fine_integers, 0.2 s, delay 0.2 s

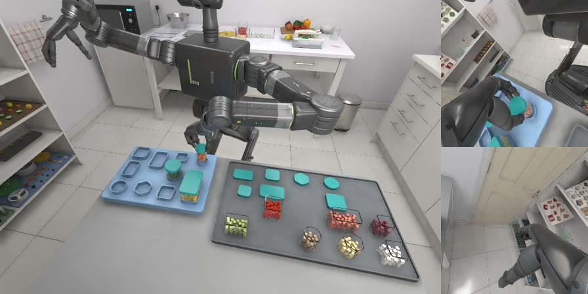R 412 -337 370, 0 0 -100, 94 -34 0, 96, tips 15 -12 123, 21 106 124, 4 106 125, -13 107 122, -28 104 102. L 326 147 111, 0 0 -100, 15 99 0, 38, tips 16 -20 124, 24 -72 125, 5 -73 125, -10 -43 56, -22 -42 51. Base. Camera 832 528 644, -66 -39 -65, -51 86 0
41227,-33699,36997,-25730,-17990,5,9600,1497,-1203,12307,2110,10565,12424,396,10633,12532,-1253,10669,12163,-2814,10436,10223,32626,14724,11137,2415,31314,47,3761,1582,-1952,12423,2438,-7175,12534,545,-7251,12484,-1001,-4307,5622,-2183,-4177,5109,0,0,0

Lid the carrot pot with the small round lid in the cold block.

41219,-33694,37008,-25725,-17987,3,9600,1492,-1200,12307,2113,10562,12425,393,10631,12533,-1256,10666,12164,-2816,10434,10224,32552,14928,11065,2411,31312,50,2262,1782,-5452,11323,2169,-5387,12000,553,-5564,11885,-1023,-4254,5576,-2117,-4093,5185,6,-5,-2
